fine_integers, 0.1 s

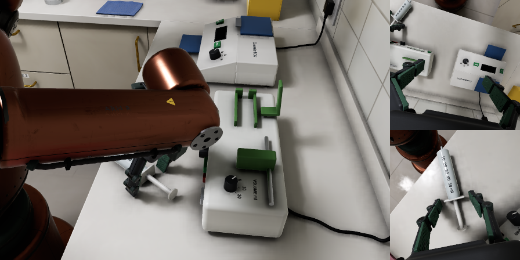R 584 -111 23, -24 16 -96, 56 83 0, 72. L 659 239 316, 0 0 -100, 0 100 0, 138. Camera 716 -566 549, -7 75 -66, 99 10 2
58380,-11069,2256,-8390,-27295,-1265,7167,65878,23945,31560,8,-31412,14,13800

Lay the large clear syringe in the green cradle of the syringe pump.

58323,-11081,2115,-8393,-27286,-1243,6164,65932,23934,31512,7,-31411,8,13800
